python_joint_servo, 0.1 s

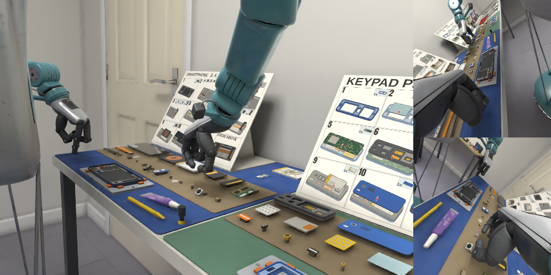R joints 90 46 -118 99 114 -29 -54, 427 -150 50, 0 1 -100, 10 100 1, 8, tips 17 30 107, 18 64 107, 6 43 75. L joints -3 67 -31 136 44 -44 1, 284 210 41, 0 0 -100, -59 81 0, 0, tips 21 -45 80, 17 -48 125, 6 -44 74. Torso joints 336. Base. Camera 24 -680 252, 61 77 -19, 78 -62 4
right.servo_j([1.564, 0.807, -2.059, 1.733, 1.998, -0.508, -0.939])
right.gripper.move(0.008)
right.move_thumb(0.017, 0.030, 0.107)
right.move_index(0.018, 0.064, 0.107)
right.move_middle(0.006, 0.043, 0.075)
left.servo_j([-0.060, 1.177, -0.548, 2.374, 0.770, -0.769, 0.013])
left.gripper.move(0.000)
left.move_thumb(0.021, -0.045, 0.080)
left.move_index(0.017, -0.048, 0.125)
left.move_middle(0.006, -0.044, 0.074)
torso.move(0.336)
base.move(0.000, 0.000, 0.000)

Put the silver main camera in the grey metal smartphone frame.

right.servo_j([1.513, 0.806, -2.020, 1.679, 2.034, -0.544, -1.033])
right.gripper.move(0.009)
right.move_thumb(0.017, 0.029, 0.106)
right.move_index(0.018, 0.063, 0.108)
right.move_middle(0.006, 0.044, 0.074)
